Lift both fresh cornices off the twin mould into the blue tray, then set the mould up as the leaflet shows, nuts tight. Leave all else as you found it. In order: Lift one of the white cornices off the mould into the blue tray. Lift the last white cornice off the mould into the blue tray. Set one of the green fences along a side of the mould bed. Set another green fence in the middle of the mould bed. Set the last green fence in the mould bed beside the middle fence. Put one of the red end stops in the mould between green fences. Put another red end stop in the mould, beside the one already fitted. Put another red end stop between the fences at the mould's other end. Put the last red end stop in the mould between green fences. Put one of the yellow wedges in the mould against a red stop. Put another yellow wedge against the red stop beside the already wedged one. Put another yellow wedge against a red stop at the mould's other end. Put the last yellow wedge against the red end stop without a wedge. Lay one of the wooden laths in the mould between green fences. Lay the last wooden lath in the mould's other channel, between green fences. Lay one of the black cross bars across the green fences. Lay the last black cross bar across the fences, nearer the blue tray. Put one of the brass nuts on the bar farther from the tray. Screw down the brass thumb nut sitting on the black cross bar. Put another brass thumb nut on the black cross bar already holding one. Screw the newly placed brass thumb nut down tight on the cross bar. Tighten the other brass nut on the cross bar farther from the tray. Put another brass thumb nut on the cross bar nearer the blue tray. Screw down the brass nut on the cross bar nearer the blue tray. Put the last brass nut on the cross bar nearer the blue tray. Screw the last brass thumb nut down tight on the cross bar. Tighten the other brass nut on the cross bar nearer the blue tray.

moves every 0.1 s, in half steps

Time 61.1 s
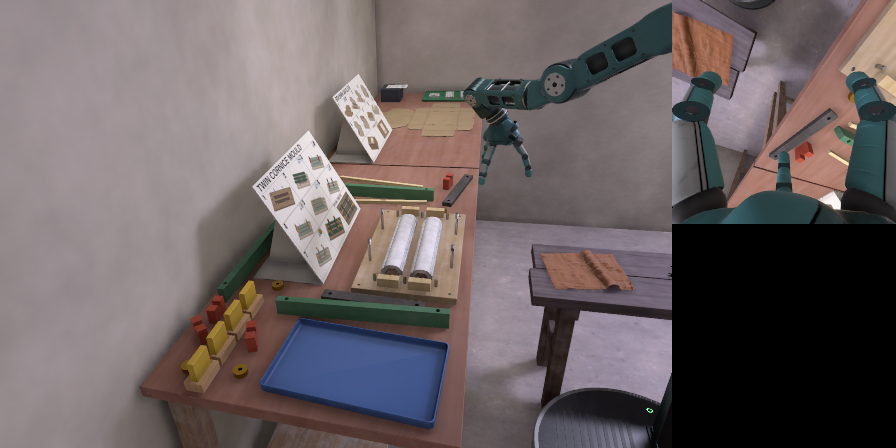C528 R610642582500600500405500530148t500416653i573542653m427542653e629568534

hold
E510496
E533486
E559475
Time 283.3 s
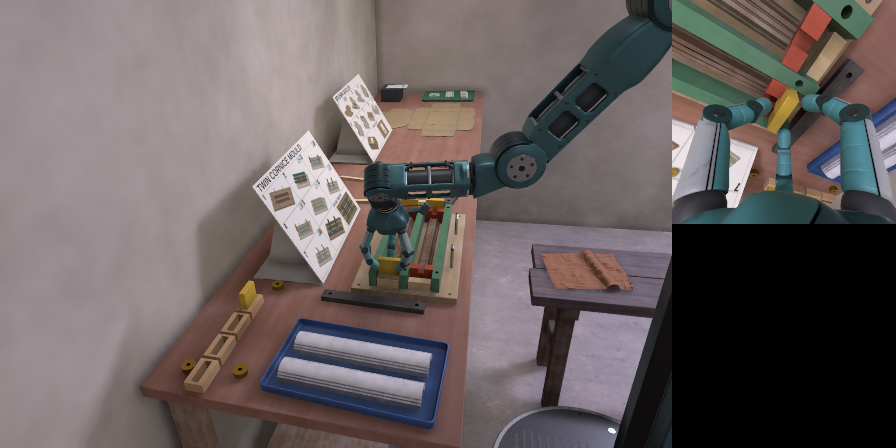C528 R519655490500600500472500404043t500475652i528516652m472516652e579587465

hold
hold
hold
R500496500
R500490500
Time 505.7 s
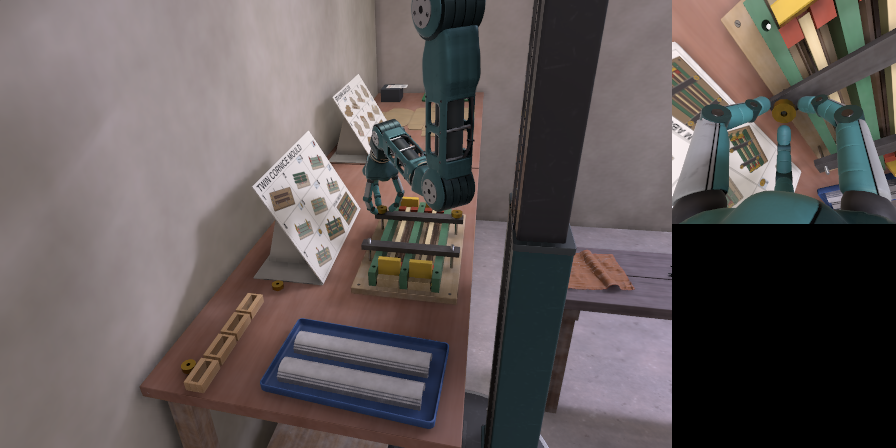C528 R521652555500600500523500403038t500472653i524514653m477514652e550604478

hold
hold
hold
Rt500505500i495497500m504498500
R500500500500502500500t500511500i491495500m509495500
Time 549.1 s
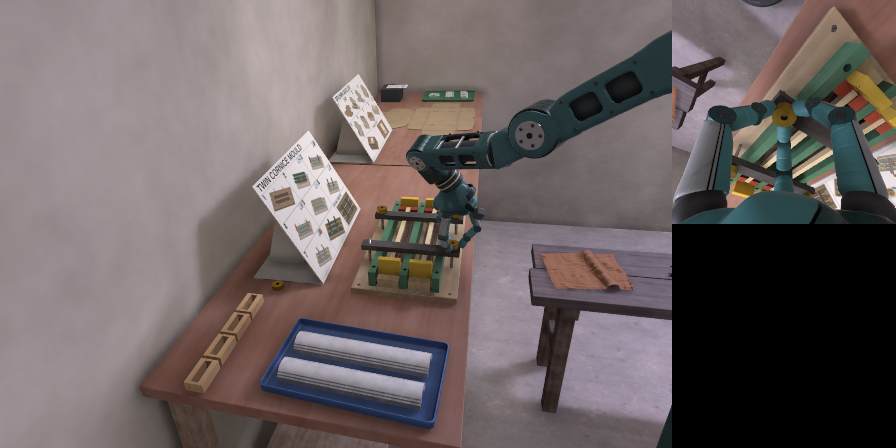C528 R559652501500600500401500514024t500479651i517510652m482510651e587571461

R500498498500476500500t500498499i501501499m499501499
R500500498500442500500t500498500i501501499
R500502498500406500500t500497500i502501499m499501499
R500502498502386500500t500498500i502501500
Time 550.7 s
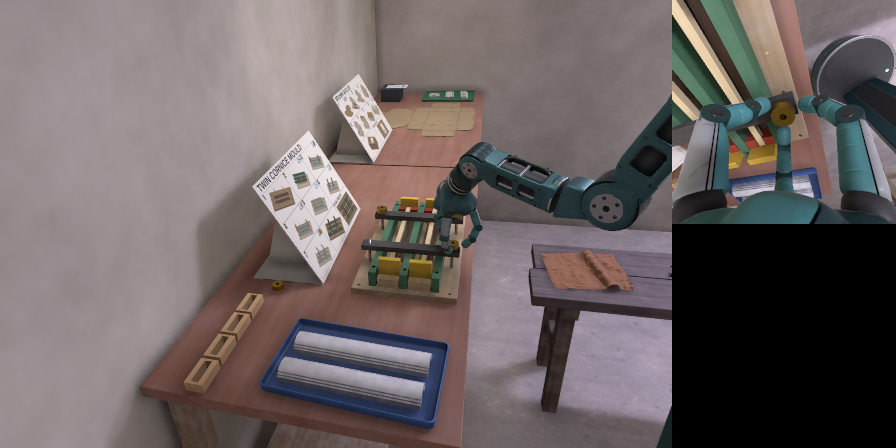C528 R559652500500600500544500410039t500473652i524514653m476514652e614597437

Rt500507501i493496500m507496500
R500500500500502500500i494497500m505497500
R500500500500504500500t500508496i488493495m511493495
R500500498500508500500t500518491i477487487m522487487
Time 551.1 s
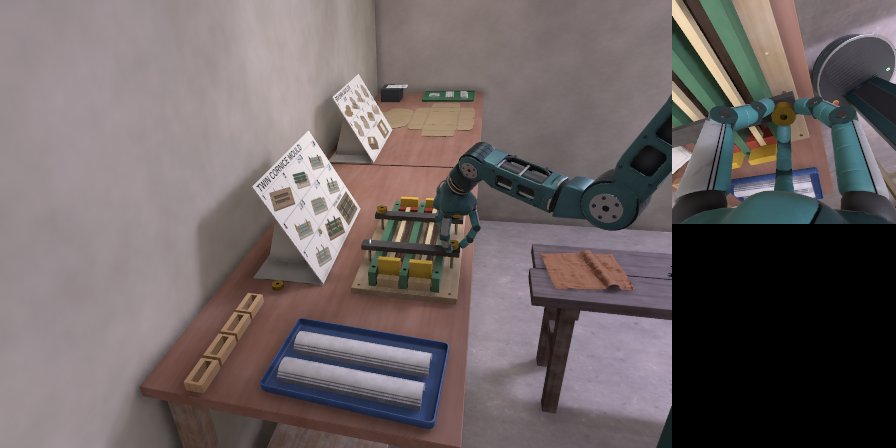C528 R559652500500600500543500410028t500478653i519511653m481511653e613597438

R500500498500516500500t500527484i468481476m532481476
R500498498500530500500t500528484i467481475m533481475
R500498498498562500500
R500498498500594500500i469482476
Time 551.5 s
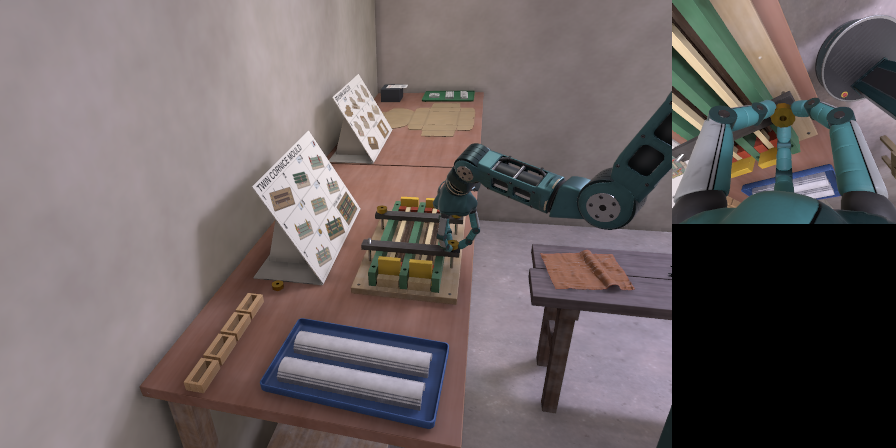C528 R560652500500600499520499402022t500480651i516509651m483510651e611596438

R498498498500610500500
R498498498500614500500
R498498498500616498500
R498498500500616498500
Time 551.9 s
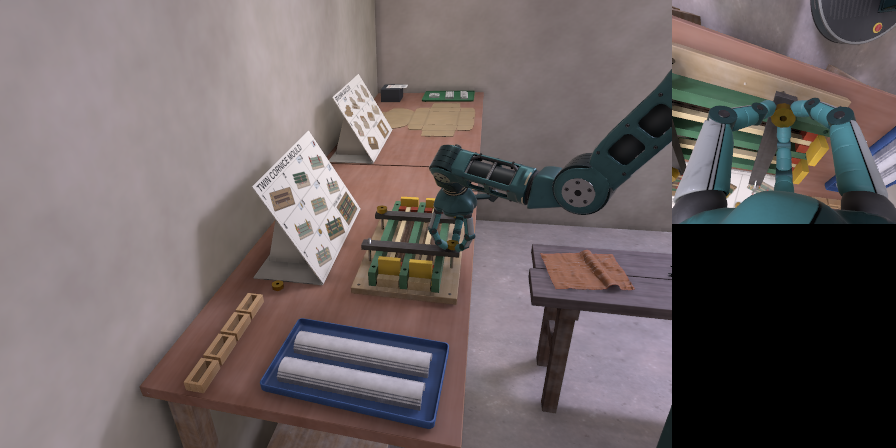C528 R559652500499600500444499417022t500480651i516509651m483510651e601590444

R500498500500614498500
R500496500500614500500
R500496500500614500500
R500496500498606500500
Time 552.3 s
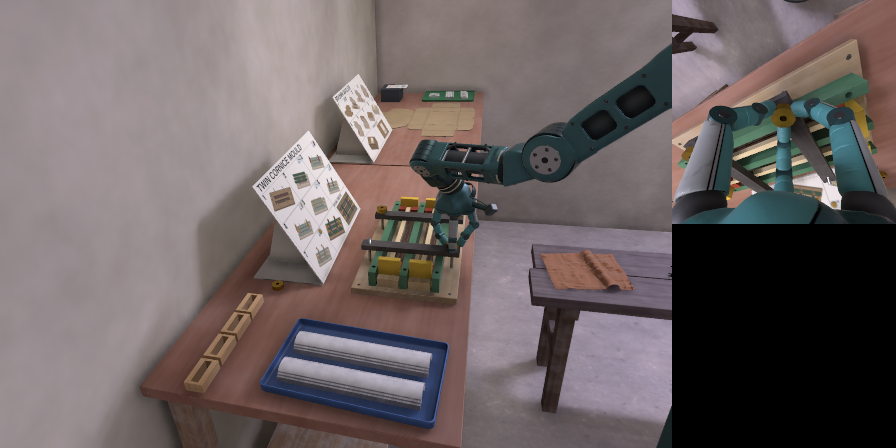C528 R559652500499600500401500484022t500481651i516509651m483510651e590578455

R502496500498568498500
R502496500500528498500
Rt500525485m533480475
hold
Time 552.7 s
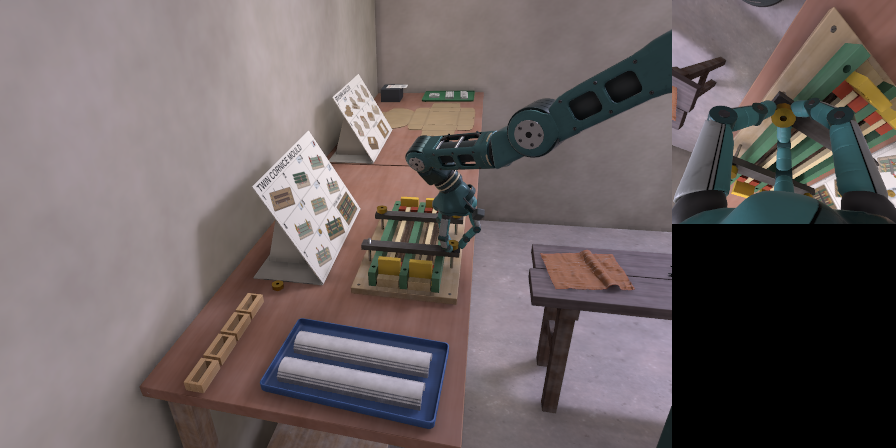C528 R559652500501600500401501514022t500481651i516509651m483510651e587570461

hold
hold
R502496500500498500500t500513494i483490490m518489490
R502498500500496500500t500500501i499500500m501500500
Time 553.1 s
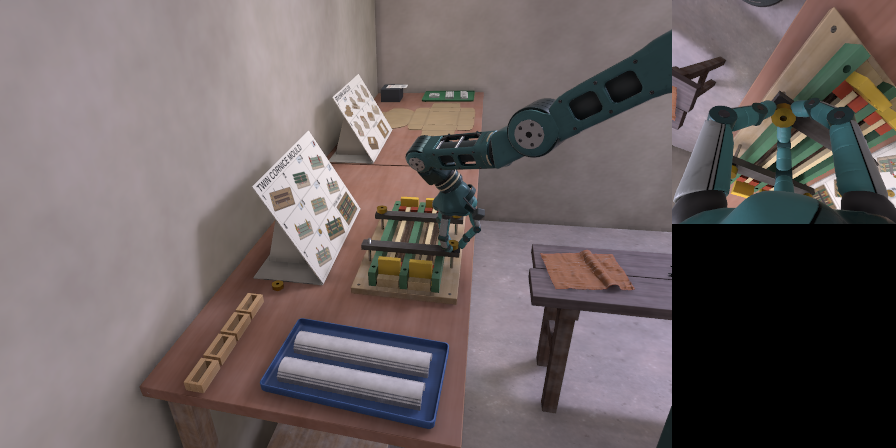C528 R559652500500600500401500514022t500481651i516509651m483510651e587570461

R502498500500490500500t500499500i501500500m499500500
R502498500500478500500t500499500i501500500m499501500
R502500500500448500500t500499499i501500499m499501499
R500500500500420500500t500498499i501501499m499501499
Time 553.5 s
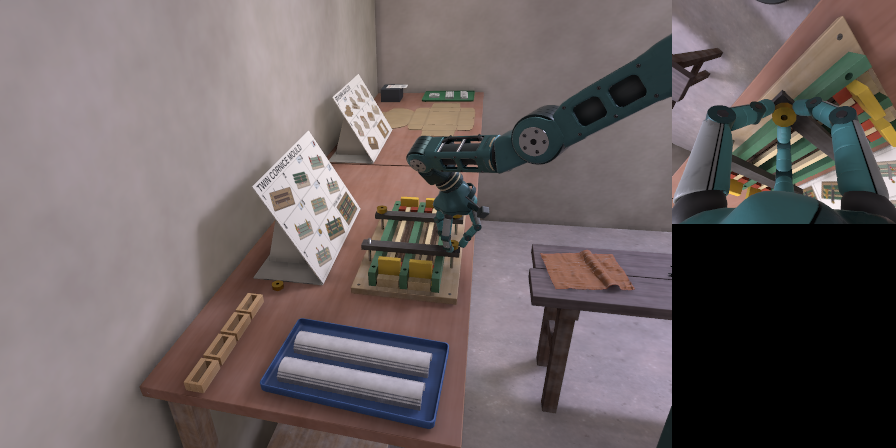C528 R559652500500600500400500496027t500478652i518511652m481511652e589574458

R500500498500404500500t500497499i502501499m498501499
R500500498500402500500t500498500
R502500498500402500500
R500500498500402500500t500499501i502501501m499501501
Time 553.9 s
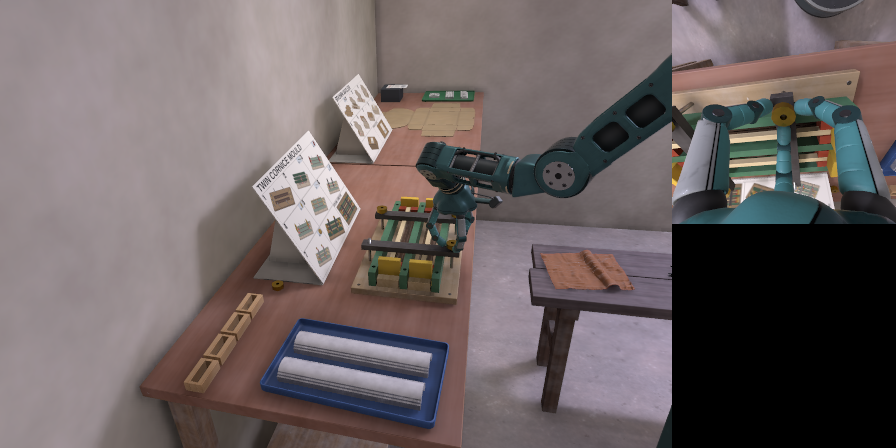C528 R559652500500600500426500433031t500476651i520512651m479512651e597586447

R500502500500402500500t500498501i503502501m498501501
R500502500500402500500t500498501
R502500500500402500500t500498501i502501501m498501501
R502500498500400502500
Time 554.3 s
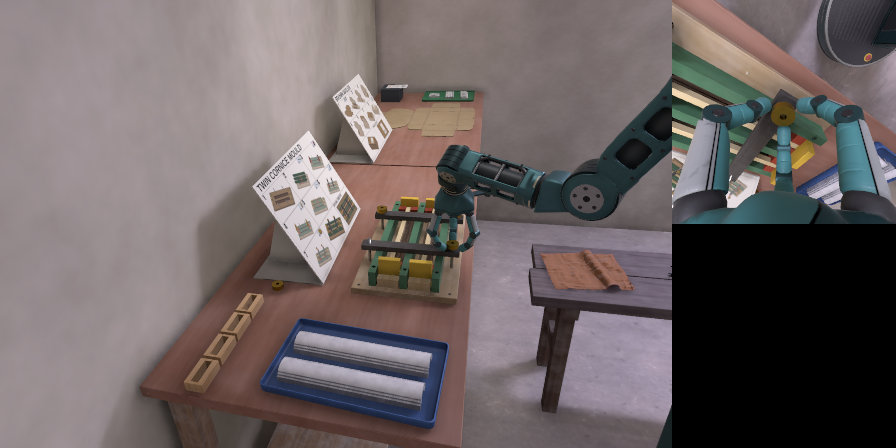C528 R559652500501600499478500402035t500474652i523513652m477513652e607594440

R502500500500402502500
R502500500502408500500
R502500502502440500500
hold
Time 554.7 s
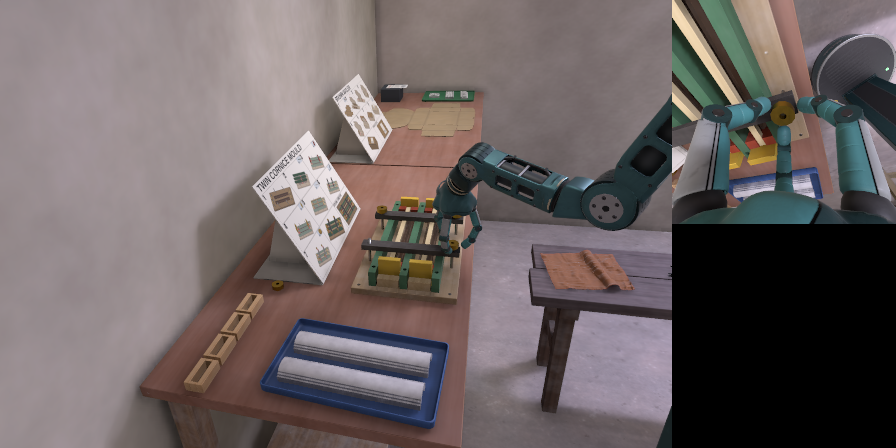C528 R559652500500600500545500411037t500473653i523513652m476514652e614597438

R500500500
hold
hold
hold
Rt500506500i496497500m504497500
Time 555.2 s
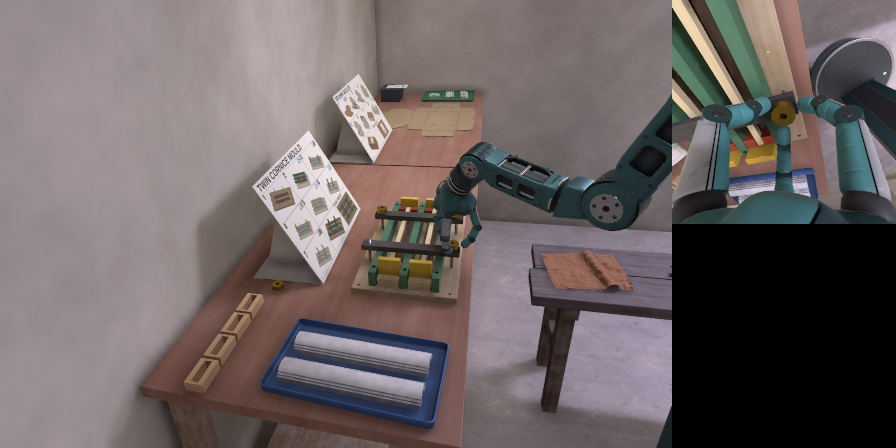C528 R559652500500600500546500411037t500473653i523513652m476514652e614597438

R502500500500502500500t500511500i491495500m509495500
R500500500500504500500t500504498i495497498m505497498
R500500500500508500500t500513494i484491492m516491492
R500502498500516500500t500522487i473485481m526485482
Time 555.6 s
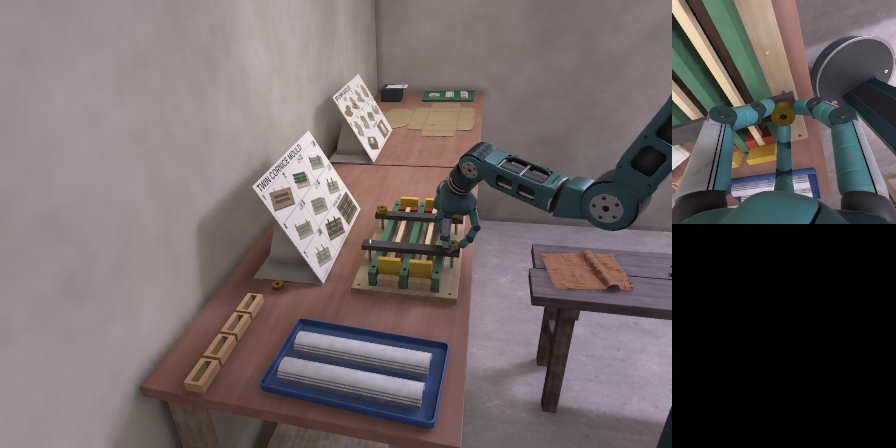C528 R559652500500600500545500410026t500478652i518511652m482511652e614597438

R500500500500530500500t500529483i467481474m532481475
R500498498500562500500i468482476m531482477
R500498500500592500500t500523487i475485483m525486483
R500498500500610500500t500521489i478487486m522487486
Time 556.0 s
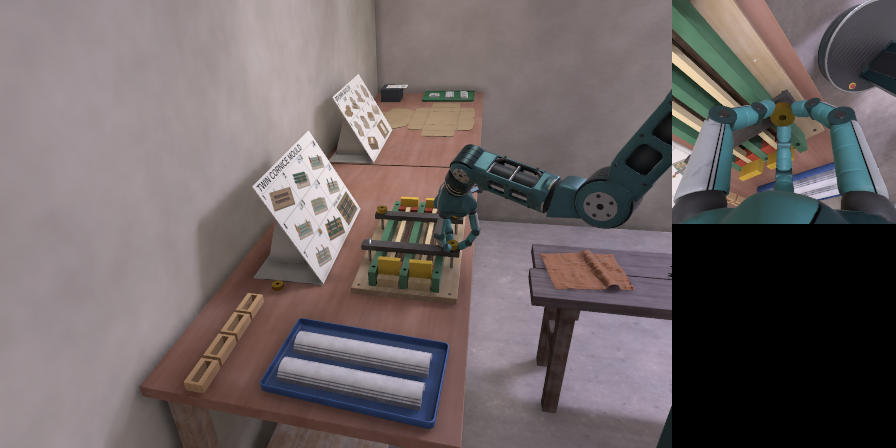C528 R559652500500600500514500401021t500480651i516509650m484509650e610596439

R500498500500614500500t500524487i474485482m526485482
R500498500500614500500t500526485i471483479m529483479
R500498500500614500500t500528484i470482477m530482477
R502498500498614500500i470482477m530482477
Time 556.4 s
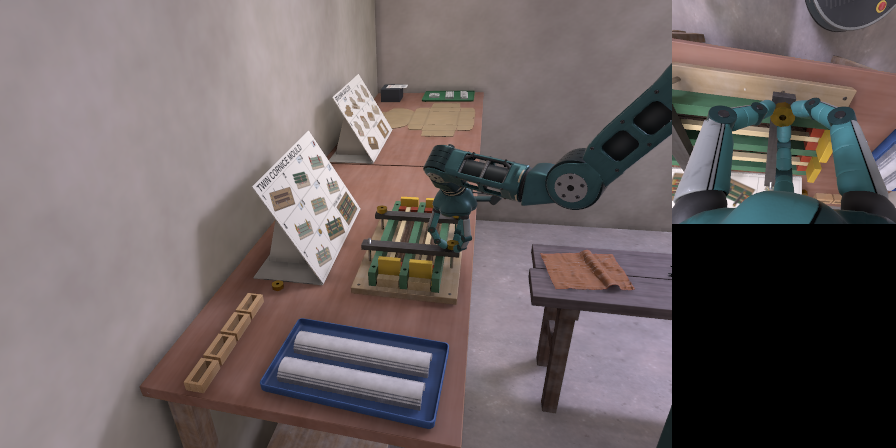C528 R559652500499600500431500428022t500480651i516509650m484509650e598588446

R502498500498614500500i470482477m530482477
R502498500498614498500
R502496500500606498500
R504496498500570500500
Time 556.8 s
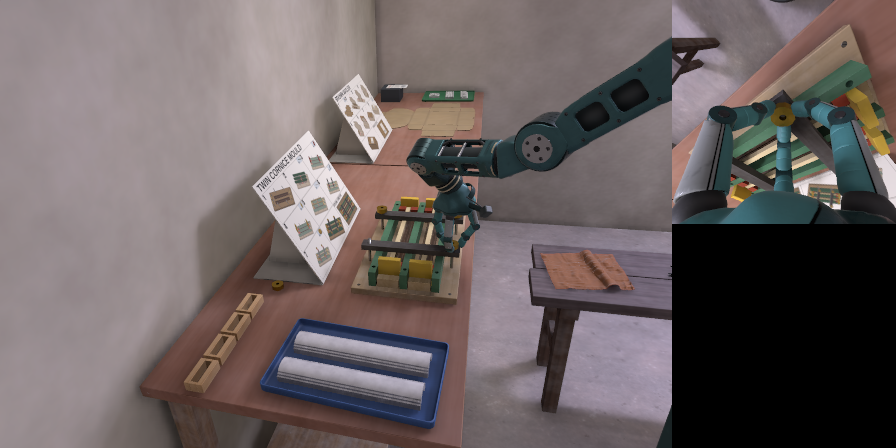C528 R559652500500600500400500490022t500480651i516509650m484509650e588574458

Ri470481477m530481477
Ri470481477m530481477
Rt500527484i470481477m530481477
Rt500521489i477485484m523485484
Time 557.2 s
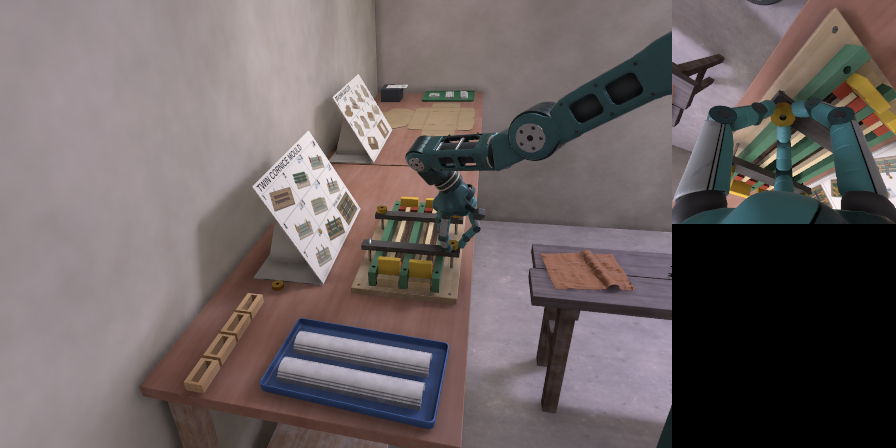C528 R559652500500600500401500511022t500480651i516509650m484509650e587572460

R504498498t500507497i491494496m509494496
R504498498500494500500t500499500i501500500m499500500
R504498498500488500500t500499500
R504500498500476500500t500498499i501501499m499501499
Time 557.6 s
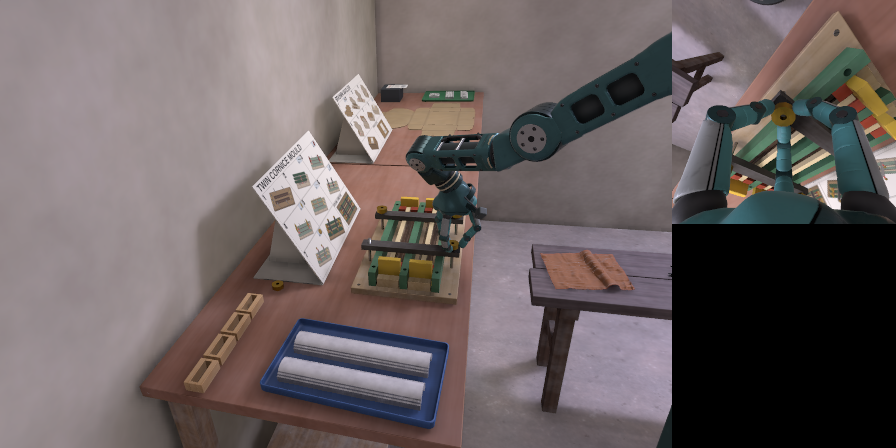C528 R559652500500600500400500508026t500478652i518510651m481511652e587572460

R502502500500442500500t500498500i501501499m499500499
R500502500500408500500t500497500i502501499m499501499
R500502498500390500500
R500500498500388500500
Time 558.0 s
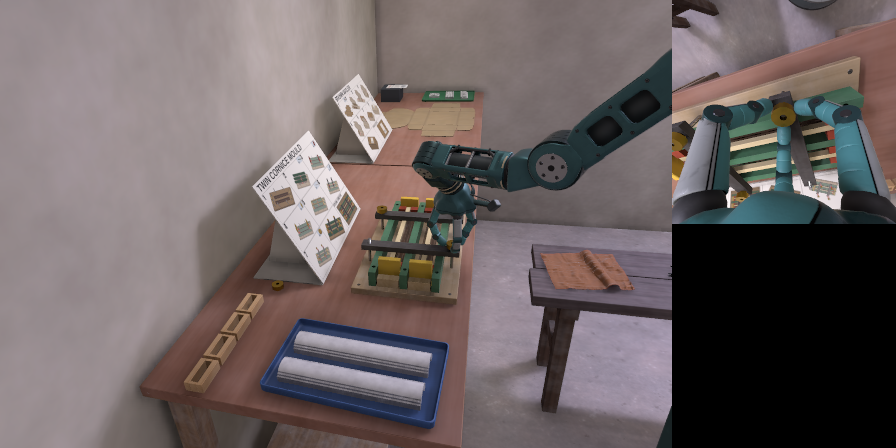C528 R559652500500600499416500445031t500476651i520512650m480512651e593582451

R502500498500386500500
R502500500500386500500t500499500i501501501m499501501
R502500500500388500500t500498501i502501502m498501502
R502500500500388502500t500498501i503502502m497502502
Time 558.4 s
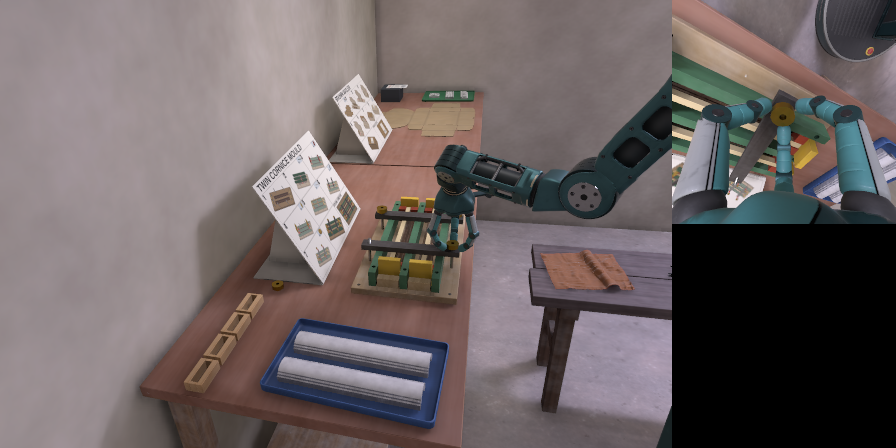C528 R559652500501600499481499402034t500474652i522513652m478513652e604593441

R502500500500388502500t500498501
R502500500502396502500
R500500502502432500500
R500500502502472500500
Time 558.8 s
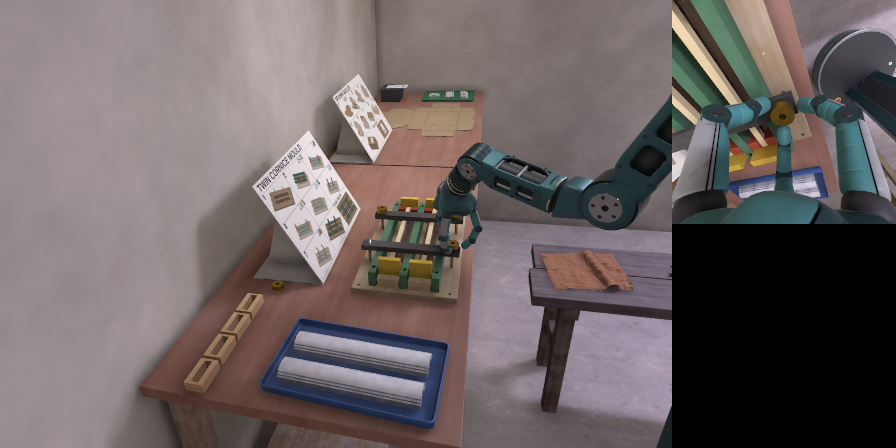C528 R559652500500600500540500408037t500473652i523513652m477513652e613597438

hold
hold
R502500498500502500500t500503500i498499500m502499500
Rt500508500i493496500m507496500
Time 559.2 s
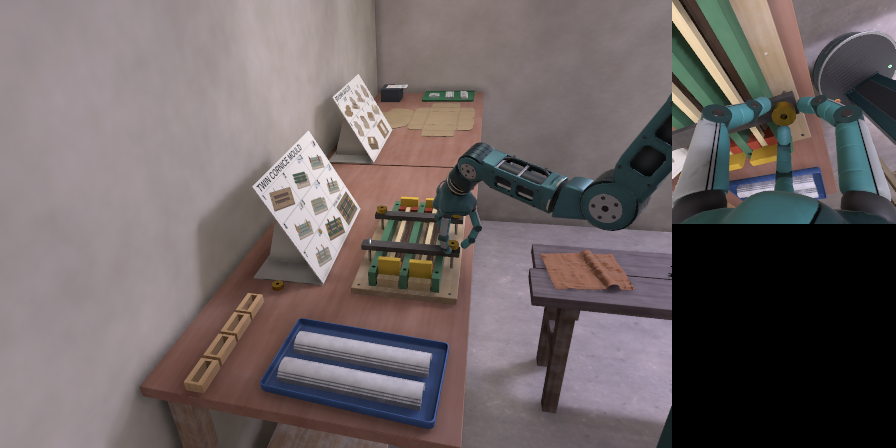C528 R559652500500600500540500408035t500474652i523513652m477513653e613597438

R502500498500504500500t500503499i497498499m504498499
R500502500498508500500t500512495i485491493m516491493
R500502500498518500500t500521489i475485484m526485483
R500500500500530500500t500519492i479488488m522487487
